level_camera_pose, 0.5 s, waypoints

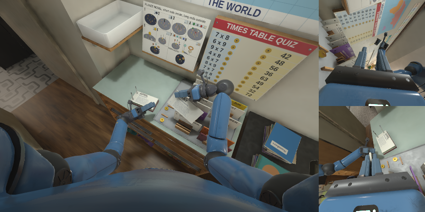R 97 558 416, -83 51 24, 49 45 74, 8. L -44 669 420, 86 -45 25, -27 -81 -52, 32. Base. Camera 821, 0 85 52, 100 0 0
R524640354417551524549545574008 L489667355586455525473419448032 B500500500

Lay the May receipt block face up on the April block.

R509636362410539520542561567000 L503652351583444499458439433032
